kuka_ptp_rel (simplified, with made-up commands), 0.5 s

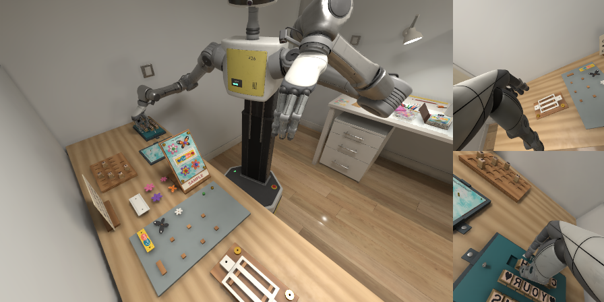R joints -23 50 17 114 44 -68 21, 386 -626 56, -12 4 -99, 94 -30 -12, 10, tips 16 32 134, 17 68 135, 7 49 68, -11 46 60. L joints 55 71 -15 121 73 -103 50, 593 355 474, 0 0 -100, -100 0 0, 104, tips 9 10 133, 25 -112 135, 7 -113 135, -11 -113 131. Torso joints 796. Base. Camera 1015 451 712, -65 -43 -63, -52 85 -4

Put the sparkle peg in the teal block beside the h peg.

R: PTP_REL {A1 12.41, A2 0.73, A3 -8.68, A4 1.79, A5 -5.78, A6 -6.85, A7 9.32}
R: GRIP(10.6)
R: SET_middle({middle_x -0.9, middle_y -1.4, middle_z 9.4})
R: SET_ring({ring_x 0.0, ring_y -2.9, ring_z 9.6})
